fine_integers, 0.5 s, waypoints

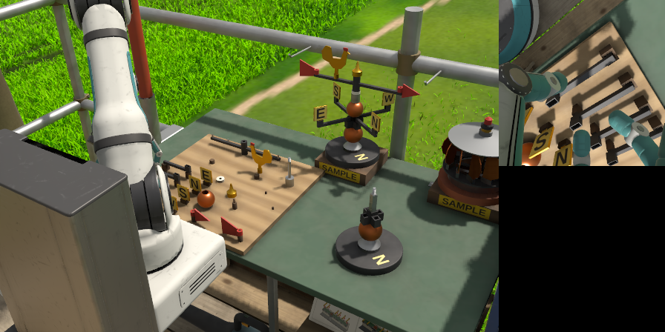R 411 377 109, 0 -1 -100, 100 -3 0, 54, tips 0 -35 147, 112 -37 129, 21 28 147, -21 28 147, -111 -36 131. Base. Camera -421 -590 901, 68 49 -54, 56 -83 -5
41113,37688,10859,22514,21828,-126,5436,0,-3514,14697,11243,-3682,12946,2123,2828,14677,-2075,2823,14690,-11124,-3604,13073,0,0,0

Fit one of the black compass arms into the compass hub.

40781,39330,8442,22335,22070,-2,5401,0,-3513,14701,11253,-3694,12977,2136,2833,14673,-2062,2820,14695,-11349,-3679,12843,-10,13,0
